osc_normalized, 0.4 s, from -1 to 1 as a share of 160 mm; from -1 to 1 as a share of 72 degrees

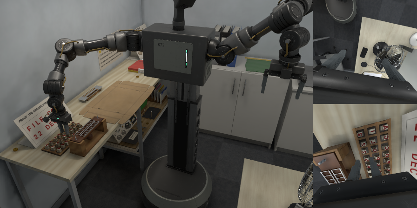R 492 -512 101, -1 0 -100, 4 -100 0, 27. L 355 525 501, 0 0 -100, 0 100 0, 110. Base. Camera 1315 448 976, -77 -36 -52, -41 91 -2

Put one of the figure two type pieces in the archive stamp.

[0.049, -0.003, -0.214, 0.000, 0.000, 0.000, 0.55, 0.000, 0.000, 0.000, 0.000, 0.000, 0.000, -1.00, 0.000, 0.000, 0.000]
